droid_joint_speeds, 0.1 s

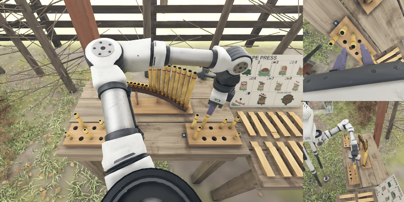R joints -25 106 88 115 75 85 -151, 605 -245 177, 0 0 -100, 88 -48 0, 34. Torso joints 601. Base. Head 0 49. Camera 248 0 630, 66 0 -75, 0 -100 0

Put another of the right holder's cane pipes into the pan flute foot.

[0.00, -0.01, 0.02, 0.01, 0.02, -0.02, 0.00, 0.69, 0.000, 0.000, 0.000, 0.00, 0.00, 0.00]
